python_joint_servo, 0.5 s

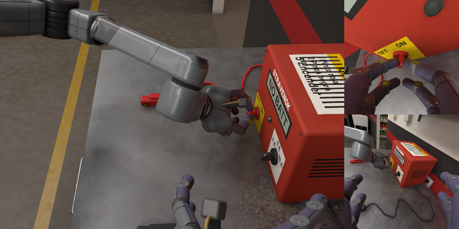R joints 26 54 -12 124 93 -57 54, 662 -127 291, 45 81 -38, 89 -38 25, 151, tips 22 -87 176, 22 87 176, -22 87 176, -22 -87 176. L joints 56 49 -63 99 -164 82 -59, 765 294 57, 67 45 -59, 0 -79 -61, 7, tips 22 11 177, 22 -15 176, -22 -12 176, -22 12 176. Torso joints 650. Camera 548 -381 710, 4 72 -69, 100 -4 1
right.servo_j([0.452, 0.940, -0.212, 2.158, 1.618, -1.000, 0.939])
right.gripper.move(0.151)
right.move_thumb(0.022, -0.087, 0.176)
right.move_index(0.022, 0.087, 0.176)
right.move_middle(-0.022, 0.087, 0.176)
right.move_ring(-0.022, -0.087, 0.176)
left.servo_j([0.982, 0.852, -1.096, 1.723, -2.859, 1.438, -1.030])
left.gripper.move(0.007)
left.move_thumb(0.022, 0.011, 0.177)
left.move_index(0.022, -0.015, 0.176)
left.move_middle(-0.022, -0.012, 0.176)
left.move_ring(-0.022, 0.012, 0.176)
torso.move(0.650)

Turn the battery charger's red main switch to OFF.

right.servo_j([0.453, 0.940, -0.212, 2.159, 1.618, -1.001, 0.941])
left.servo_j([0.984, 0.852, -1.098, 1.719, -2.858, 1.434, -1.031])
left.gripper.move(0.000)
left.move_thumb(0.022, -0.017, 0.162)
left.move_index(0.022, 0.020, 0.156)
left.move_middle(-0.022, 0.024, 0.155)
left.move_ring(-0.022, -0.024, 0.155)
